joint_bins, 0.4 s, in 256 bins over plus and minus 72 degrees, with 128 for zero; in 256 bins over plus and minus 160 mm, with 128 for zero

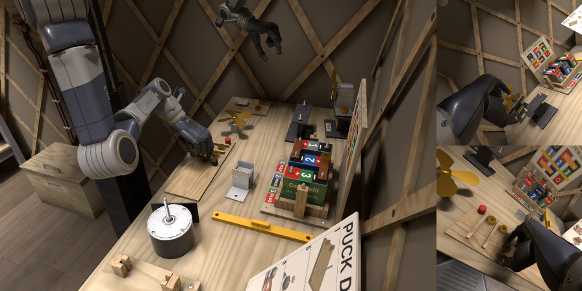R joints 29 21 -131 100 -20 -94 103, 221 27 27, 0 0 -100, 100 1 0, 22, tips 15 21 124, 15 73 125, 6 43 74, -10 40 66, -21 39 59. L joints 20 99 131 116 -59 -115 -164, 364 346 260, 48 -21 -85, -78 35 -52, 31, tips 15 -15 125, 15 -78 125, 6 -43 74, -10 -41 66, -22 -39 59. Torso joints 710. Base. Camera 579 -625 574, -34 75 -57, 92 38 -5

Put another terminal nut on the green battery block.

128 128 128 128 128 128 128 42 128 131 128 128 125 128 128 128 128 128 128 128 128 128 128 128 128 128 128 128 128 128 81 128 128 128 128 128 128 128 128 128 128 128 128 128 128 128 128 128 128 128
